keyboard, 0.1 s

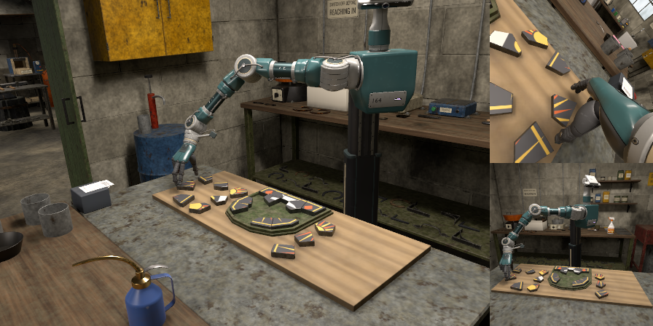R -270 574 1545, 0 100 0, -52 0 -85, 96, tips 15 -12 123, 24 106 124, 7 106 126, -10 40 66, -22 39 60. Base. Camera 636, -2 32 95, 100 6 0

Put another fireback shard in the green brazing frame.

> f6 thumb 0 8 1 index 0 -3 1 middle 0 -1 0
